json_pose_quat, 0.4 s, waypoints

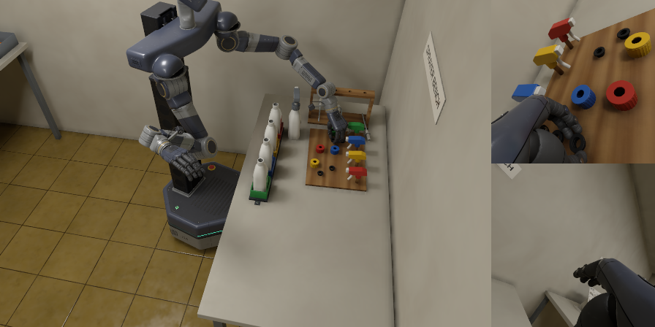R 381 -498 309, 74 -20 -65, 62 -17 76, 96, tips 15 -12 123, 21 106 124, 4 106 125, -13 107 122, -28 104 102. L 648 220 26, 0 0 -100, -86 50 0, 23, tips 15 -28 124, 24 -65 126, 6 -66 125, -10 -41 66, -21 -39 59. Base. Camera 1036 -1242 1331, -37 61 -71, 87 50 -3
{"right": {"position": [0.381, -0.498, 0.309], "rotation": [0.334, 0.721, 0.551, 0.256], "gripper": 0.096, "thumb": [0.015, -0.012, 0.123], "index": [0.021, 0.106, 0.124], "middle": [0.004, 0.106, 0.125], "ring": [-0.013, 0.107, 0.122], "little": [-0.028, 0.104, 0.102]}, "left": {"position": [0.648, 0.220, 0.026], "rotation": [0.001, 0.498, -0.867, -0.002], "gripper": 0.023, "thumb": [0.015, -0.028, 0.124], "index": [0.024, -0.065, 0.126], "middle": [0.006, -0.066, 0.125], "ring": [-0.010, -0.041, 0.066], "little": [-0.021, -0.039, 0.059]}, "base": [0.000, 0.000, 0.000]}

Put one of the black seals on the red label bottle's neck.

{"left": {"gripper": 0.005, "thumb": [0.016, -0.039, 0.121], "index": [0.023, -0.059, 0.124], "middle": [0.006, -0.061, 0.124], "ring": [-0.010, -0.041, 0.064], "little": [-0.021, -0.039, 0.057]}}
